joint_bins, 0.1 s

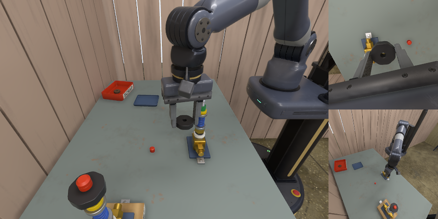R joints -38 54 51 1 75 -63, 528 367 172, -1 1 -100, 98 19 -1, 49. Torso joints 517. Base. Camera 567 712 444, 4 -83 -56, -100 -2 -3

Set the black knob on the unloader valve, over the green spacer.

129 118 136 128 129 87 91 128 128 128 128
